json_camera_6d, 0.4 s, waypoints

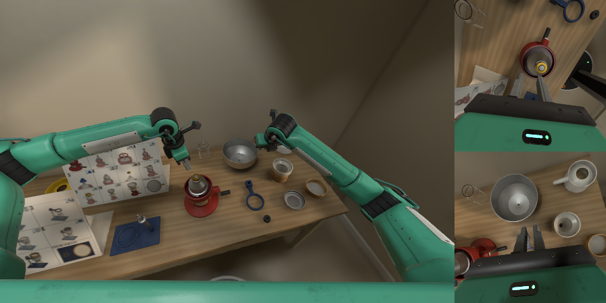R 159 -21 723, -8 27 96, 99 -11 11, 13. L -159 48 635, 12 64 76, 45 65 -61, 29. Base. Camera 763, 0 -70 -72
{"right": {"position": [0.159, -0.021, 0.723], "rotation": [-0.138, -0.957, 0.256, 0.987, -0.113, 0.111], "gripper": 0.013}, "left": {"position": [-0.159, 0.048, 0.635], "rotation": [0.883, -0.420, 0.207, 0.452, 0.646, -0.615], "gripper": 0.029}, "base": [0.000, 0.000, 0.000]}

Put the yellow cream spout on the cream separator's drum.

{"right": {"position": [0.158, -0.021, 0.723], "rotation": [-0.138, -0.957, 0.256, 0.987, -0.113, 0.111], "gripper": 0.013}, "left": {"position": [-0.228, 0.015, 0.668], "rotation": [0.535, -0.791, 0.296, 0.823, 0.409, -0.393], "gripper": 0.013}, "base": [0.000, 0.000, 0.000]}
